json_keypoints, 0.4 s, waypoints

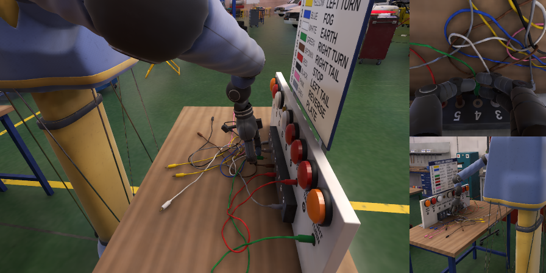R 676 -153 47, 24 1 -97, 7 100 3, 2, tips 0 -16 160, 15 5 160, -15 13 161. Base. Camera 624 -799 538, -16 83 -53, 99 16 -6
{"arm": {"points": [647.2, -154.0, 163.8, 675.3, -163.7, 47.0, 676.9, -141.8, 47.7], "thumb": [0.0, -15.5, 159.6], "index": [15.2, 5.0, 159.7], "middle": [-15.2, 12.8, 160.5]}, "base": [0.0, 0.0, 0.000]}

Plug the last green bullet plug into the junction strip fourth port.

{"arm": {"points": [650.5, -155.1, 163.8, 681.0, -163.1, 47.6, 682.3, -143.1, 48.2], "thumb": [0.0, -10.3, 156.5], "index": [15.2, 2.5, 158.3], "middle": [-15.2, 8.9, 159.0]}}
